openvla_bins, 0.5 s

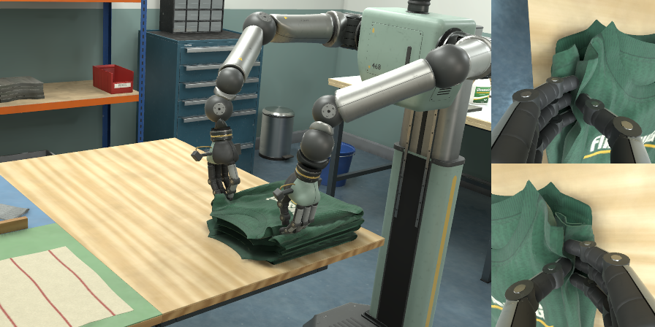R -51 82 1768, 9 99 13, -63 -4 78, 1, tips 0 -11 146, 23 0 146, 0 8 148, -23 1 147. L 107 151 1582, -24 83 50, -59 -53 61, 2, tips 0 11 146, 23 -3 147, 0 -8 149, -23 -2 146. Base. Camera 733, 8 -94 -32

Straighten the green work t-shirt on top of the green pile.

127 126 129 122 129 124 0 128 129 127 128 128 128 128 127 128 128 127 128 130 128 126 133 127 133 0 128 127 127 128 128 128 128 128 128 128 129 128 128 128 128
